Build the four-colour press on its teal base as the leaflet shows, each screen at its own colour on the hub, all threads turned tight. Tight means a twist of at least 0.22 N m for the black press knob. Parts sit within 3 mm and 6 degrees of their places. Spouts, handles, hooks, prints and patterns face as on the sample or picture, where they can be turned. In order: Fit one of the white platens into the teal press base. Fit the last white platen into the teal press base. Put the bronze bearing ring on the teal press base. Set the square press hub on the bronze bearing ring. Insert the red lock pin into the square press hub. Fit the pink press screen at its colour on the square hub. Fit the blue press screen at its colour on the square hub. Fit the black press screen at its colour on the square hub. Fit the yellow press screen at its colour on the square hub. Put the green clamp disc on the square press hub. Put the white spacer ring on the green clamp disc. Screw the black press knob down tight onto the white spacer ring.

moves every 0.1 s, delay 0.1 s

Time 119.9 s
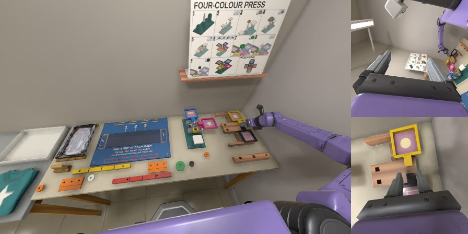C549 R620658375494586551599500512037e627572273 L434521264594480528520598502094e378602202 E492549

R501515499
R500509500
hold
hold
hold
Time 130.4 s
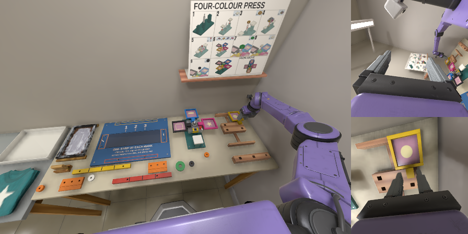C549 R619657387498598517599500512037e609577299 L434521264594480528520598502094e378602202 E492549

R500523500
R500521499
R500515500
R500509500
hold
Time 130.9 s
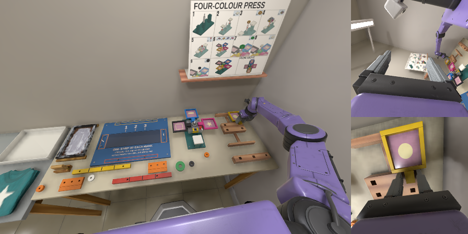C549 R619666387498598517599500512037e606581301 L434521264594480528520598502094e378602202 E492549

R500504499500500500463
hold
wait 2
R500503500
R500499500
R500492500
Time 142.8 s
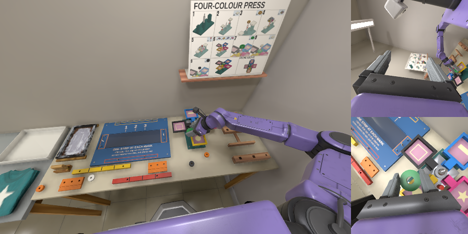C549 R521638351450582527547500588051e617577290 L434521264594480528520598502094e378602202 E492549

R520490548501512500500
R515495537500509500500
R512499527500507500500
R508500517
R504501510501503500500
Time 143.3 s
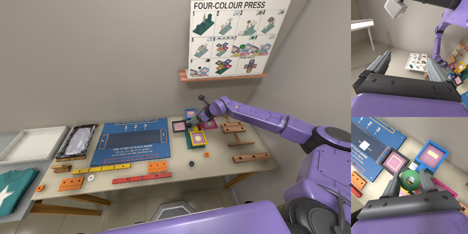C549 R529635369454582534560500580051e614575293 L434521264594480528520598502094e378602202 E492549

R502500505
hold
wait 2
R499503500
R499507500
R498513500
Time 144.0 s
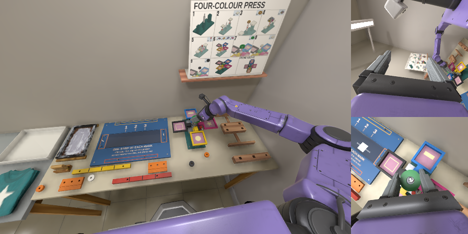C549 R530635371455582536562500579051e614575294 L434521264594480528520598502094e378602202 E492549

R498518501
R498520501
R499519501
R500516500
R501512500
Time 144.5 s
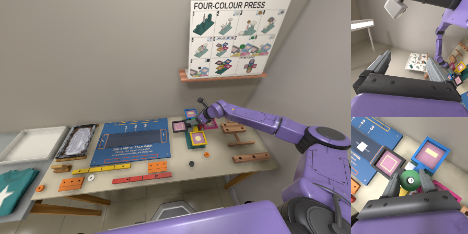C549 R529642371455582536562500579051e612578295 L434521264594480528520598502094e378602202 E492549

R501509499
R500506500
hold
hold
hold
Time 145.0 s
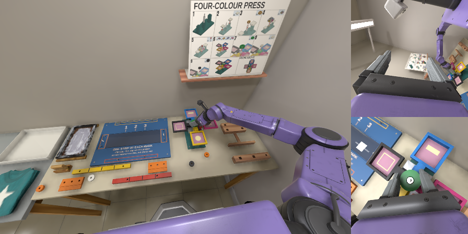C549 R529646372455582536562500579051e612579296 L434521264594480528520598502094e378602202 E492549

R500502500500500500511
hold
R500501500500500500500
hold
R500499499
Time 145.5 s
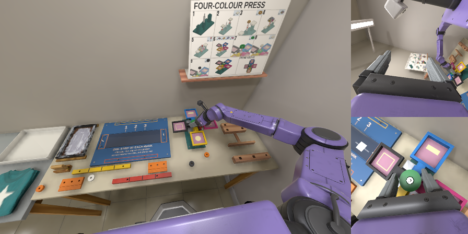C549 R529646371455582536562500579062e612579295 L434521264594480528520598502094e378602202 E492549

R500497500
R500494500
R500489500
R501485499
R507483497
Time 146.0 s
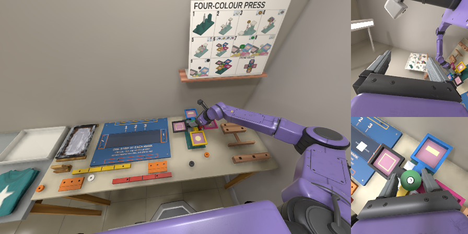C549 R529644371455582536562500579062e612578295 L434521264594480528520598502094e378602202 E492549

R517483494500501500532
R533486488499501499500
R547489483499502499500
R558492478498502499500
R562492477499503499500
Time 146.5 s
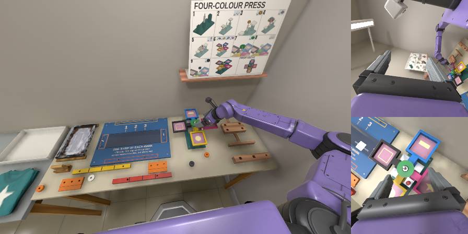C549 R541638367456582536563499577094e619575288 L434521264594480528520598502094e378602202 E492549

R564493476499503499500
R564494476499503499500
R564495476498502499500
R564496476498502499500
R560498478498502499500
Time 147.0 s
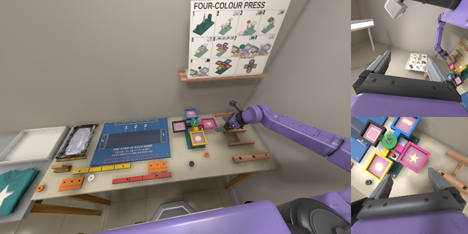C549 R569634356459583537566500575094e630572266 L434521264594480528520598502094e378602202 E492549

R553500480499502499500
R540501485499502499500
R526501490
R513501496
hold
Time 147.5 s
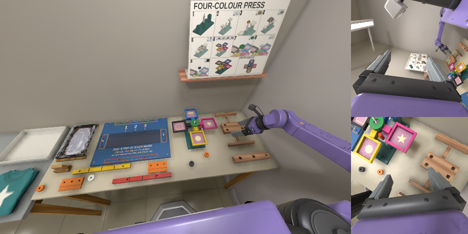C549 R588634349461584537568500573094e633570251 L434521264594480528520598502094e378602202 E492549

hold
hold
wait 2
L499500502499500499500
L498499506497500497500
L496498512493500493500e500496493
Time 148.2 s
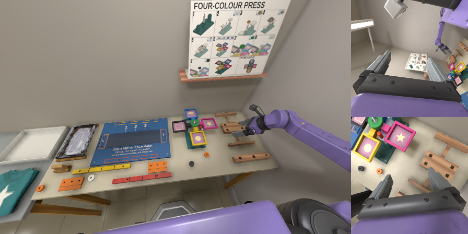C549 R589635349461585537569500573094e633570250 L434521264594480528520598502094e378602202 E492549

Re500496501 L493497519489499489500e501492489
L489498528485498485500e502489484
L485500536481497482500e502486484
L481504545477495479500e502483481
L476511554473493477500e501480482
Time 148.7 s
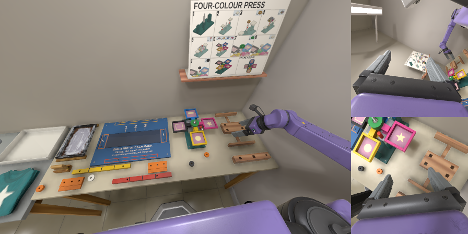C549 R589634349461584537569500573094e633569250 L430520273589469534537592486094e378598197 E492549

L471521561470491475500e501477481
L466533566467488474500e501474481
L462547568464485473500e501471482
L459562566462482474500e501468485
L457577561461480476500e501467487
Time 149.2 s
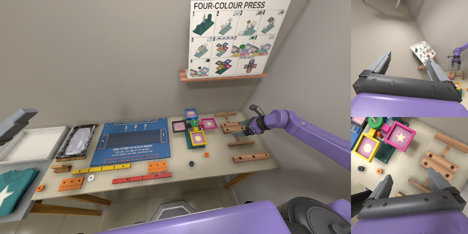C549 R589635349461585537569500573094e633569250 L418530300568461562571557458094e379588190 E492549

L456589552461479478500e500464490
L457598541461478481500
L459604528461478483500
L462603514463479486500
L466599502465480489500
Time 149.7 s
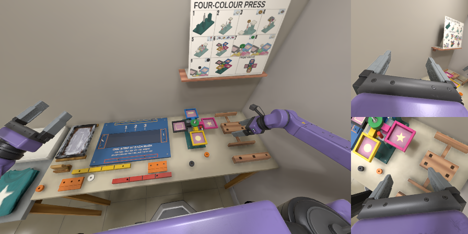C549 R589634349461585537569500573094e633569250 L399569321534490593594505466094e378574186 E492549

L471591492468482492500
L477580486472484494500
L482566483477487496500
L487550484482490497500
L491534488488494498500
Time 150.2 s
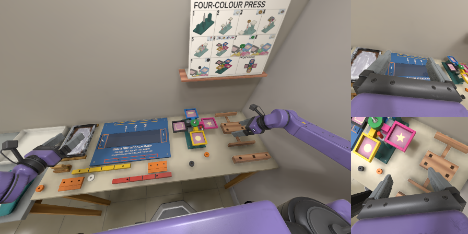C549 R589634349461585537569500573094e633569250 L386607319510531594598483495094e378564187 E492549

L495518493493497499500
L498507497
hold
hold
L500501500500499500500
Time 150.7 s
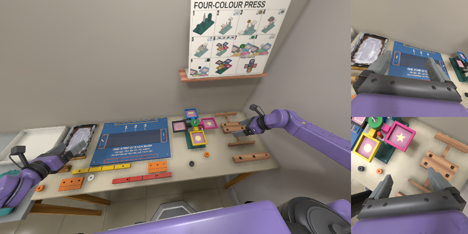C549 R589634349461585537569500573094e633569250 L384616315506542591598481503094e377560189 E492549

L498504501498497500500
L496509502495495499500
L493515504492491499500e493505511
R500500500 L491523503488487498500e491508514
L490529501485484498500
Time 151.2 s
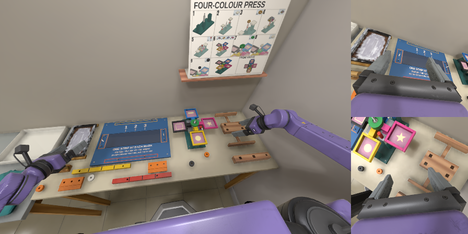C549 R589634349461584537569500573094e633569250 L382620316499548588597481511094e376561191 E492549

L490534497482482498500
L491536492480480499500
L494535488479479499500
L497532483478480499500
L500528481479482500500
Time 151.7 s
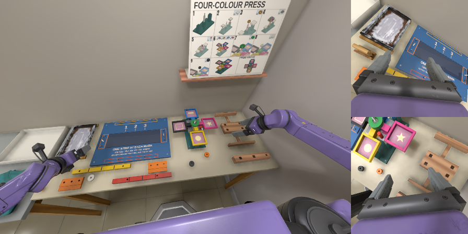C549 R589634349461585537569500573094e633569250 L378635314478570568589486543094e371565200 E492549

L502523480481485500500
L503518482485487500500
L502512485489490500500
L502507491493494500500
hold
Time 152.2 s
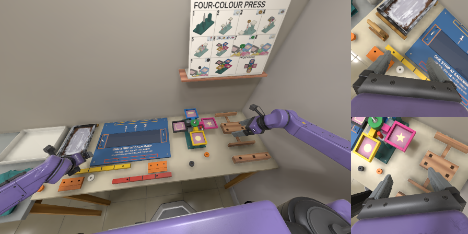C549 R589634349461585537569500573094e633569250 L379644306467584543578499563094e368567210 E492549

hold
hold
L500501498500502501466
L501504497501505501500
L502508494502511501500
L502512492503515501500
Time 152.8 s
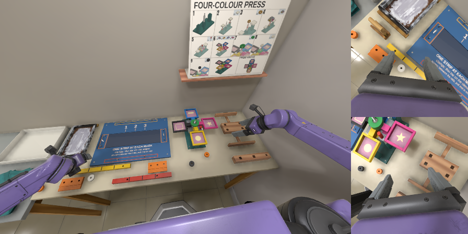C549 R589634349461585537569500573094e633569250 L380645305467584542578500562062e368568210 E492549

L503515489503519502500
L504517488503520502500
L505520488504521502500
L504522488504521502500
L504523488504520501500
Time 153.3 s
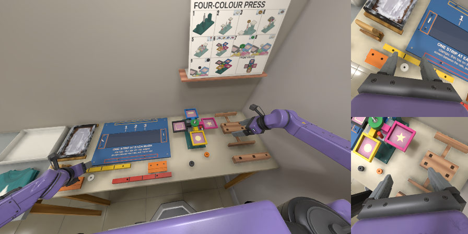C549 R589634349461584537569500573094e633569250 L381650301476582552591500541060e370565203 E492549

L504522489504519501500
L503518491503514500500
L503513493502510500500
L502507496501505500500
hold
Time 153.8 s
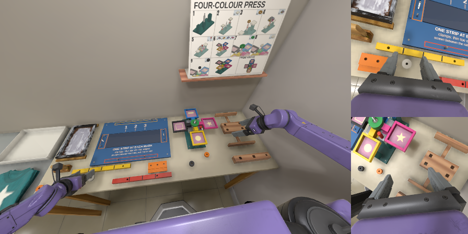C549 R589634349461585537569500573094e633569250 L383660297490578561599500515060e371564200 E492549

hold
hold
L499504500500500500487
L499509500
L498516500
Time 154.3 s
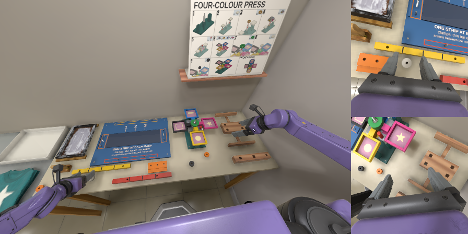C549 R589634349461585537569500573094e633569250 L383661296492578562599500512047e371564199 E492549

L498522500
L498523500
L499521500
L500514499
L500509499
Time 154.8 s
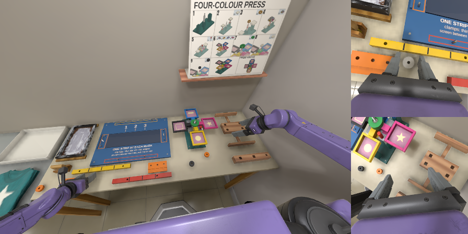C549 R589634349461585537569500573094e633569250 L382670296492578562599500512047e370569203 E492549

hold
hold
hold
L501500500500500500460
L501500500500500500460
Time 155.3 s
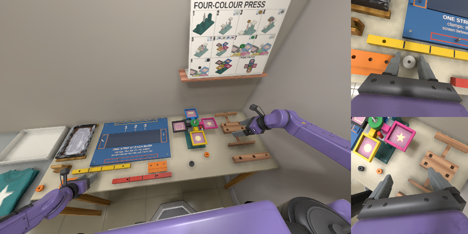C549 R589634349461585537569500573094e633569250 L382672296492578562599500512047e369570204 E492549

L500500500500500500460
L500500500500500500490
L500499500500500500490
L501494501500500500490
L504486502500501500500
L511473505500502500500
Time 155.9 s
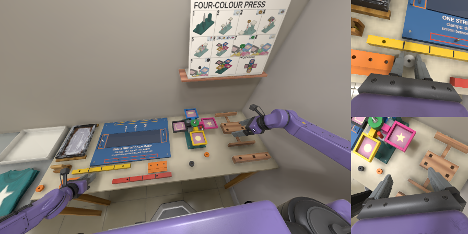C549 R589634349461585537569500573094e633569250 L382671296492578562599500512031e369570204 E492549

L519461509500504500500
L528454514500506500500
L536454519500507500500
L545463523500509500500
L550473526500510500500
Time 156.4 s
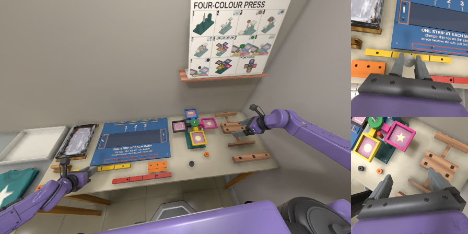C549 R589634349461584537569500573094e633569250 L393654301497578563600500504031e370565201 E492549

L556483528500511499500
L558489530501512499500
L560492531501512499500
L561493531501512500500
L561492531500512500500
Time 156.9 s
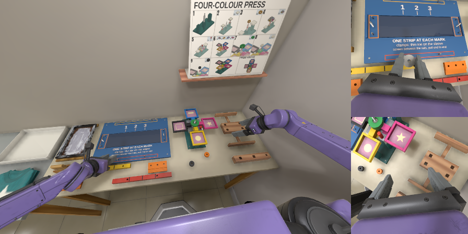C549 R589634349461585537569500573094e633569250 L418647314508578562599500487031e366571216 E492549

L561492530500512500500
L560492530500512500500e509519562
L561492529500512500500e513517561
L561492529500512500500e519517560
L561492530500512500500
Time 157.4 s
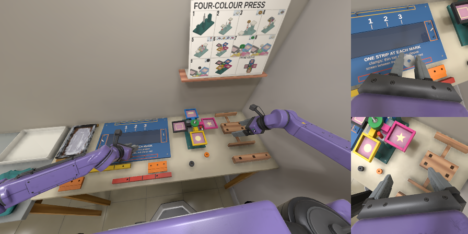C549 R589634349461585537569500573094e633569250 L445644328519578559595500469031e368580244 E492549

L560492530501513500500
L560492530501513500500
L560492529501512499500
L560492529500512499500
L560492529500512499500
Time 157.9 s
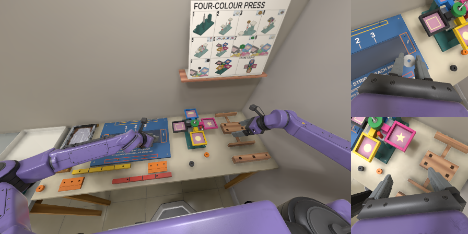C549 R589635349461585537569500573094e633569250 L472641341530578555588500452031e381584270 E492549

L560492530500512500500e543503540
L560492530501512500500
L559493529501512500500
L559492530501512500500
L559492530500512500500
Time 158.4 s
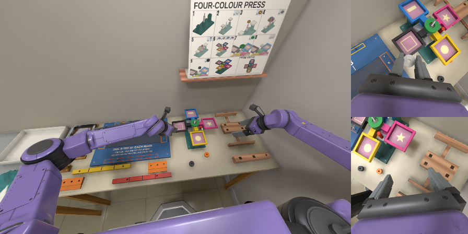C549 R589634349461585537569500573094e633569250 L499638354540578548577500436031e401585288 E492549

L559492530500512499500
L557493529500512499500
L551495526501510499500
L543496522501509500500
L531499517501506500500
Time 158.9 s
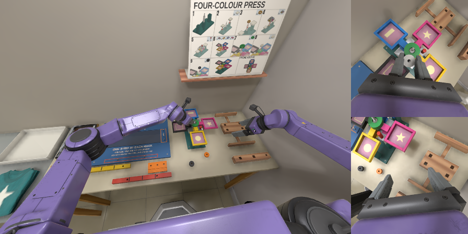C549 R589634349461585537569500573094e632569250 L525635366548578540564499423031e426584298 E492549

L521500513501504500500
L511501508501502499500
L505500505
hold
L500500501
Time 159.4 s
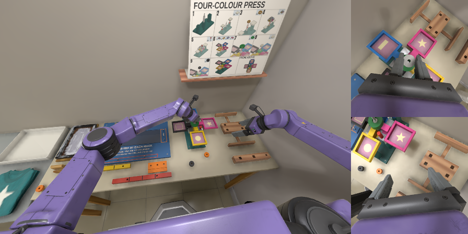C549 R589634349461585537569500573094e633569250 L533635371551578538560500420031e439584299 E492549

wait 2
L499501500
L498503499
L498506499
L498508499
L498511499
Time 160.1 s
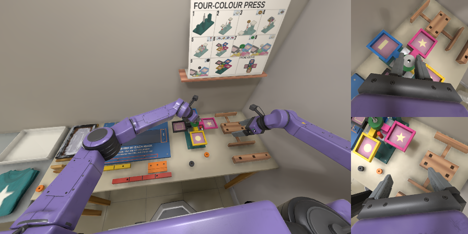C549 R589634349461585537569500573094e633569250 L533636370551577538560500420031e439585298 E492549

L499513499
L499517500
L499522500
L499525500
L499525500
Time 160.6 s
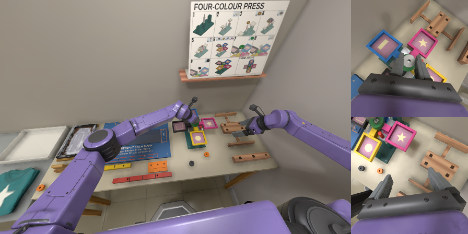C549 R589634350461584537569500573094e633569252 L533637372552576540560501420031e439587300 E492549

hold
hold
hold
hold
hold
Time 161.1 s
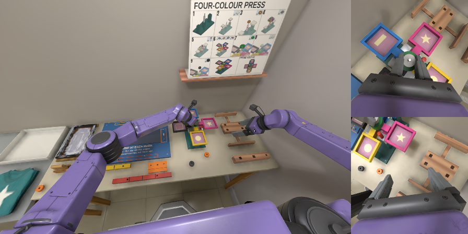C549 R589634349461584537569500573094e633569251 L532643370551577538560500420031e440588298 E492549

L500501501500500500511
hold
hold
hold
L500500500
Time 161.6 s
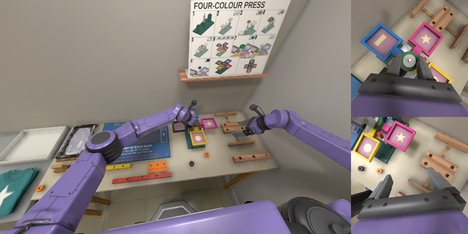C549 R589634349461584537569500573094e633569250 L532643371551577538560500420042e440588298 E492549

L500498500
L500495500
L500490500
L499485499
L494484498
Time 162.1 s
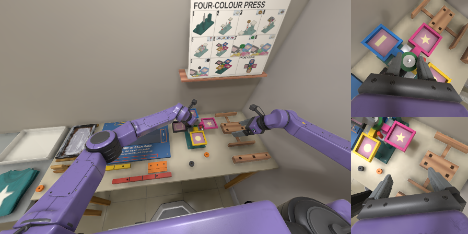C549 R589634349461585537569500573094e633569250 L532642370550578538560500420042e439588298 E492549

L486485496499500501540e484495501
L470490492499500502540
L456494487499501502540
L444498484499500502517
L438500482498500502500
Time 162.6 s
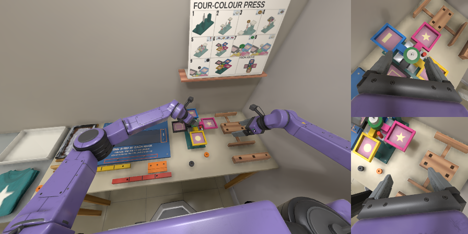C549 R589634349461584537569500573094e632569250 L524636368549579537560501420086e429585298 E492549

L436502481497500502500
L435502481497501502500
L435502481498501502500
L435502481498500503500
L435503481498500503500e454498469
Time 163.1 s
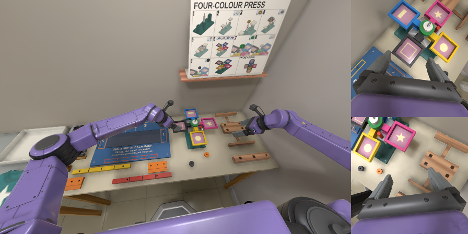C549 R589634349461584537568500573094e633569250 L496636360547581535560500420094e404583290 E492549

L436505481497500503500
L436507481
L437509482498500502500
L442510483498500502500
L449510485498500502500
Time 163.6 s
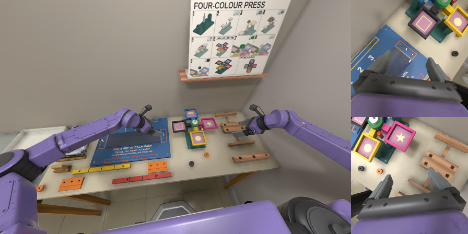C549 R589634349461584537569500573094e633569250 L468638352544583534560500420094e384581275 E492549

L462509488498501502500
L475506493
L488504496
hold
hold
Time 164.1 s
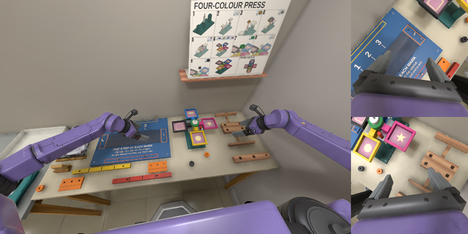C549 R589634349461584537569500573094e633569250 L452641347543585532559500420094e377580265 E492549

hold
R495500497499498499463
R489501493498494498500
R478503488497489496500
R470505483496485494500
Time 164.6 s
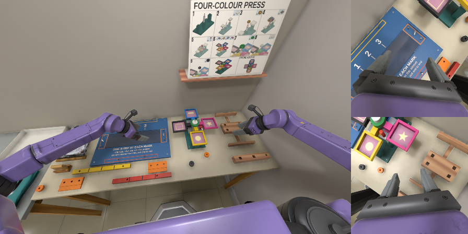C549 R587635348461586534566500576057e633569251 L452642347542585532559500420094e377580265 E492549

R463507479495482492500
R460508477495480492500
R459508476495479491500
R459509476496479491500
R460508476496479491500
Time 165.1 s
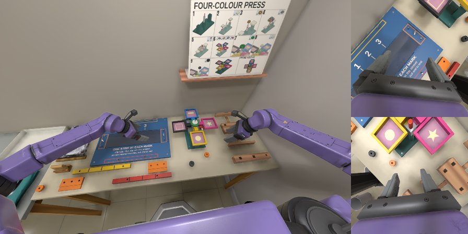C549 R570638338464592517541500591057e632570257 L452642347542585532559500420094e377580265 E492549

R460508477497479491500
R460508477497479490500
R460509478498479490500
R461509478499479490500
R461508478499479490500
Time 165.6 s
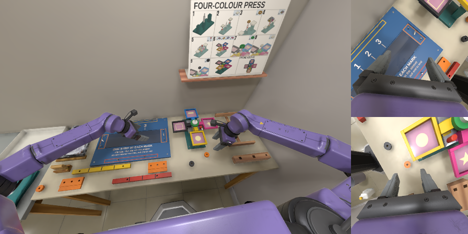C549 R552642328476597503510500599057e628573270 L452642347542585532560500420094e377580265 E492549

R461508478500479490500
R461508478500479490500e477509540
R462509480502480491500
R463512480502481492500
R468520483502483493500
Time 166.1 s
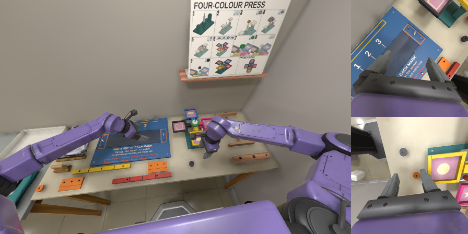C549 R535646319491600498478500598057e619576288 L452642347542585532560500420094e377580265 E492549

R474528486501486494500
R481535490501489495500
R485535493501492497500
R490529495501495498500
R494520496501497499500
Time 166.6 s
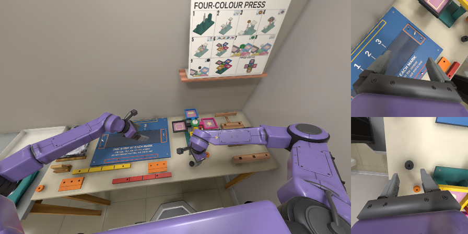C549 R525659313500600499460501592057e606581300 L452642347542585532560500420094e377580265 E492549

R497510498
hold
hold
hold
R500503500500500500487
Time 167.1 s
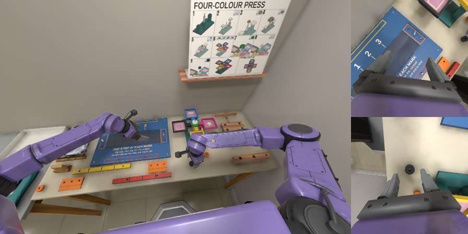C549 R524663313500600500458500591057e603583302 L452642347542585532559500420094e377580265 E492549

R500508500
R500516500e498510499
R500521501e497512499
R500523500e496513499
R501521501
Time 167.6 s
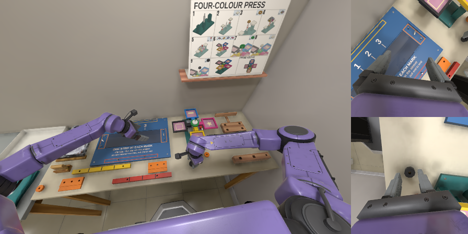C549 R524668313500600500458500591044e603586302 L452642347542585532559500420094e377580265 E492549

R500515500
R500509500
hold
hold
hold
